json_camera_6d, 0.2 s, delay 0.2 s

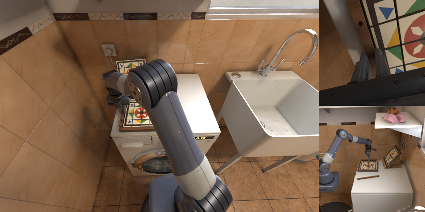R -209 29 744, 0 67 75, 100 -3 2, 15. Base. Camera 621, 0 -66 -75
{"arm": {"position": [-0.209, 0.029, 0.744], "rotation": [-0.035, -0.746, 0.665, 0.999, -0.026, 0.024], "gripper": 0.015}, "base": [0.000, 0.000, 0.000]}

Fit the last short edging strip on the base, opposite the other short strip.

{"arm": {"position": [-0.209, 0.033, 0.749], "rotation": [-0.036, -0.746, 0.665, 0.999, -0.026, 0.025], "gripper": 0.030}, "base": [0.000, 0.000, 0.000]}
